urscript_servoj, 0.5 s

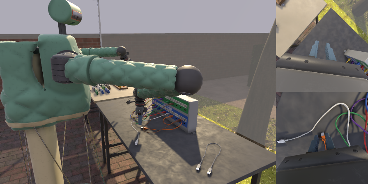R joints 88 36 -116 132 -111 71 126, 486 -65 54, 0 0 -100, 44 90 0, 24. L joints 151 90 -146 137 -117 89 -97, 565 507 314, 40 29 -87, 59 -81 0, 24. Torso joints 719. Base. Camera 151 -1140 590, 28 92 -28, 96 -29 -2
servoj([1.5361, 0.6339, -2.0243, 2.3120, -1.9312, 1.2437, 2.1962]) # right
rq_move(200) # right
servoj([2.6341, 1.5715, -2.5564, 2.3936, -2.0350, 1.5579, -1.6988]) # left
rq_move(200) # left
set_torso([0.719])
set_base([0.000, 0.000, 0.0000])

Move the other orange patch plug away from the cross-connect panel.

servoj([1.4908, 0.6329, -2.0538, 2.2586, -1.9825, 1.2116, 2.1918]) # right
set_base([0.000, 0.000, -0.0002])
